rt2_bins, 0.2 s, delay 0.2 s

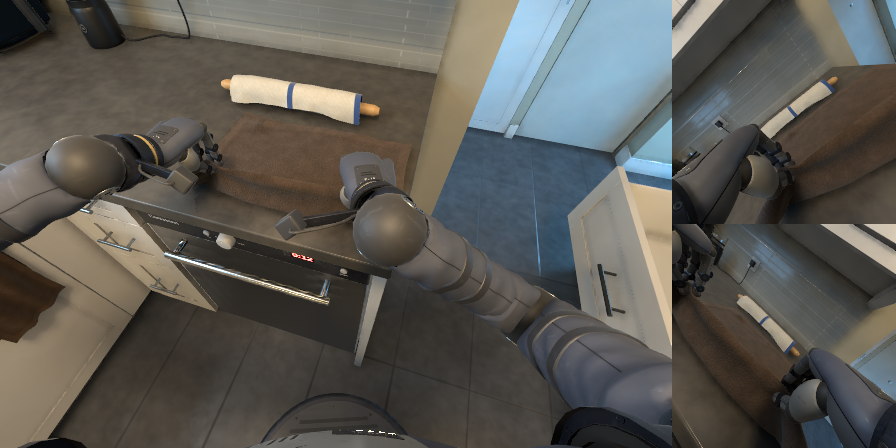R 467 -46 997, 38 1 -93, 93 3 38, 0, tips 17 39 123, 17 55 126, 4 53 124, -12 57 120, -28 50 109. L 556 200 998, 35 -12 -93, -87 31 -37, 1, tips 15 -37 124, 23 -53 126, 5 -53 126, -12 -46 120, -27 -49 109. Base. Camera 123 -4 1397, 58 -3 -81, -5 -100 0

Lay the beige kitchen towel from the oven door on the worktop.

0 111 135 113 129 140 128 255 128 128 128 128 128 128 128 128 128 128 128 128 128 128 128 112 135 113 131 140 129 255 128 128 128 128 128 128 128 128 128 128 128 128 128 128 128 128 128 128
